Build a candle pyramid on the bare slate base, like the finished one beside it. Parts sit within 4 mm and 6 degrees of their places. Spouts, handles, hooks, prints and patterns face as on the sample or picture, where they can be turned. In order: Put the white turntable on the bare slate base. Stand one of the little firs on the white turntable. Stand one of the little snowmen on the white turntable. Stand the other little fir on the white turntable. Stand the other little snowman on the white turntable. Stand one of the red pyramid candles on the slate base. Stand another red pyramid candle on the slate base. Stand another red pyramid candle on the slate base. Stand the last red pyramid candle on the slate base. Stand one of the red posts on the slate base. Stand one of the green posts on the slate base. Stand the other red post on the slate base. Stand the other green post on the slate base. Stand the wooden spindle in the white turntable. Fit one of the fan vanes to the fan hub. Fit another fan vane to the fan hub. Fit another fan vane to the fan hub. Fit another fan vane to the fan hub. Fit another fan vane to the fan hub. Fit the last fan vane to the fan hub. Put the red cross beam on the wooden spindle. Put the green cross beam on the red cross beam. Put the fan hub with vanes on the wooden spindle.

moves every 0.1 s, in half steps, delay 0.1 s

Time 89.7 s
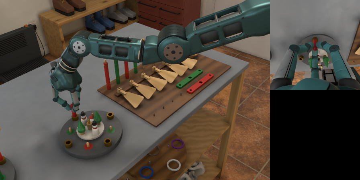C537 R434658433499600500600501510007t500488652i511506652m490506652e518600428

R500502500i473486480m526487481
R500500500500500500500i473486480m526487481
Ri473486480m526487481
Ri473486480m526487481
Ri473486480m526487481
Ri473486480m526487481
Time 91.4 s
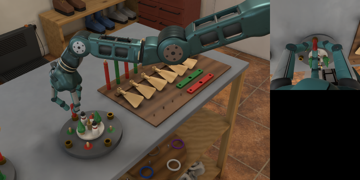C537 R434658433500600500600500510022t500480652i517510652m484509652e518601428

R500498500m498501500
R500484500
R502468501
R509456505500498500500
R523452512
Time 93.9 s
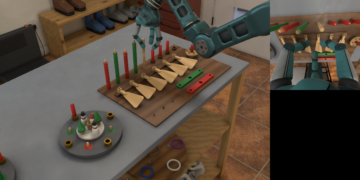C537 R503640505499600500598501522033t500476653i522513652m479512652e555621470

R556508591
R552512591500498500500
R547518590500496500500
R544526589
R535540579502496501500
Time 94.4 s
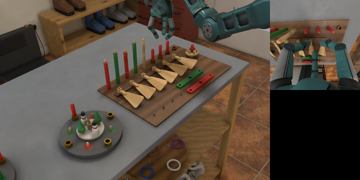C537 R519643531500600499597500524033t500476653i522513652m479512652e563613483

R525552565502496501500
R511550540
R502540517
R500522504
R500508500
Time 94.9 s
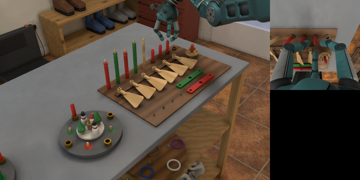C537 R525653546500600499596500526033t500476653i522513652m479512652e567604490

hold
R498500499500498500500
hold
hold
hold
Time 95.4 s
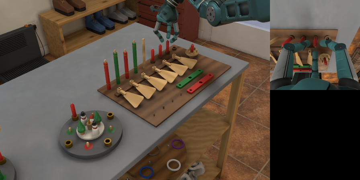C537 R525655546500600500596500527033t500476653i522513652m479512652e567603490

R503514499t500505500i496498500m504498500
R503526499
R502526501t500505500
R500516500t500505500i496498500m504498500
Rt500505500i496498500m504498500
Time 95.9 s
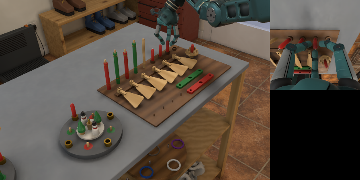C537 R525659546500600500596500527025t500480653i519511652m482510652e567604490

R500502500t500505500i496498500m504498500
Rt500505500i496498500m504498500
Rt500505500i496498500m504498500
Rt500505500i496498500m504498500
R498498499t500501500i499500500m501500500
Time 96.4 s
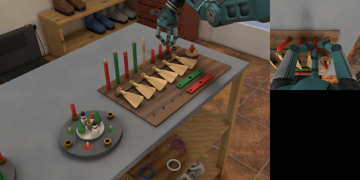C537 R525660546500600500596500527013t500487653i514508652m486508652e567604490

R498484499t500508495i490494494m510494494
R498470495t500516491i480489487m520489487
R495464475500502500500t500521487i474485481m526485481
R490468447500504500500i475486482m525486482
R478472421t500519488
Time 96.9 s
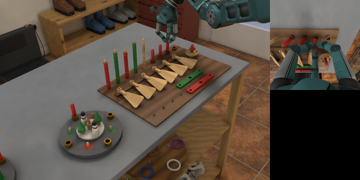C537 R524655544500600500596500527008t500491652i512507652m489507652e567607488

R468476406500502500500
R463478403
R460480404498502499500
R456480404498500499500
R455480406
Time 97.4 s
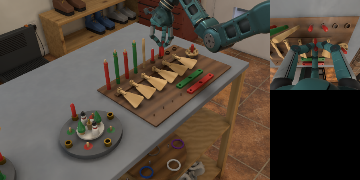C537 R516648520499600500597500525007t500491651i512507651m489507652e563622474

R452480407500498500500
R452480407498496499500
R451480409498496499500
R451482409500496500500
R448484409500496500500
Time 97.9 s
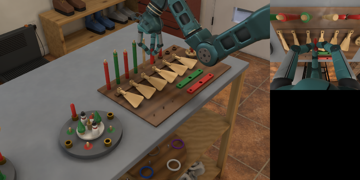C537 R504643497500600500596500527007t500491651i512507651m489507652e555627462

R448482409498496499500
R446482410497496501500
R446484410499496502500
R446484410500496500500
R445484412500496500500
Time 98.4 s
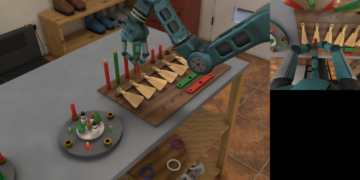C537 R488639470500600500595500530007t500491651i512507651m489507652e545627451

R442486413499496502500
R442488413499496502500
R442488413
R440490412
R439492414
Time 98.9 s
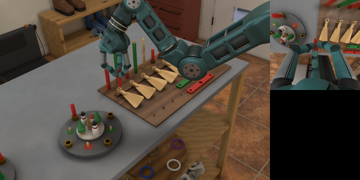C537 R474635449500600500594500533007t500491651i512507651m489507652e535623438

R438494415
R437496415
R436500416500502500500
R435504418499504502500t500518489i475487482m525487482
R434510420499506502500i475487482m525487482
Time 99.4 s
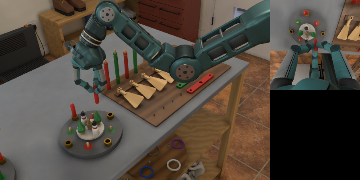C537 R457634426500600500594500533007t500491651i512507651m489507652e525614425

R431522425499506502500i475487482m525487482
R432536432501506503500i475487482m525487482
R444556448501506503500i475487482m525487482
R458568464i475487482m525487482
R475560482499502502500i475487482m525487482
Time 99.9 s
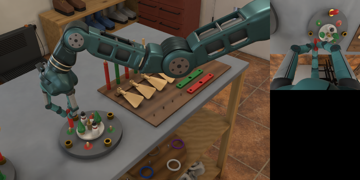C537 R438642404501600500596499528007t500491651i512507651m489507652e518602414

R490544497499502502500i475487482m525487482
R496526503i475487482m525487482
R501512503i475487482m525487482
R499504502i475487482m526487481
Ri475487482m526487481
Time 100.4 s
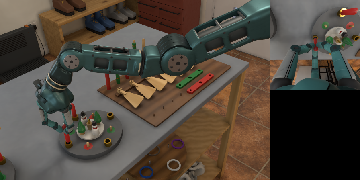C537 R435652402500600500596500527007t500491651i512507651m489507652e517600412

Ri475487482m526487482
Ri475488482m525487482
R502500501i475488482m526487482
Ri475488482m526487481
Ri475488482m526487481
Ri475488483m526487482
